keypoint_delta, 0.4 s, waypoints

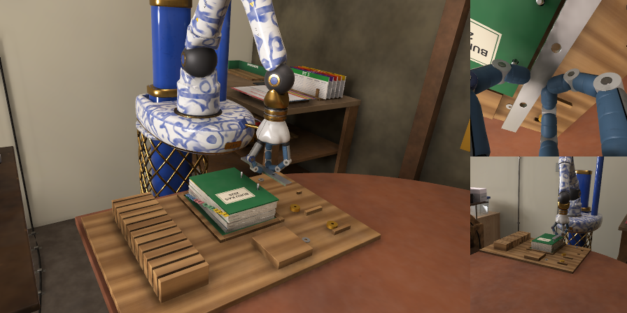R 117 405 871, -1 100 0, 86 1 52, 13, tips 0 -30 133, 6 3 131, -5 4 132. Base. Camera 524, 2 39 92, 100 -6 0

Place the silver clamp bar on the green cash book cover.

R450510494507499505485500491t500509496i489494490m510493490 B500500500
